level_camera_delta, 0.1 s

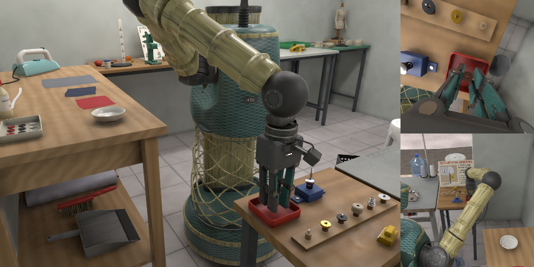R 157 378 552, 0 100 0, -88 0 -48, 20. Base. Camera 420, 0 38 93, 100 1 0

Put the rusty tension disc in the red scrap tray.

R500514501500500500492 B500500500
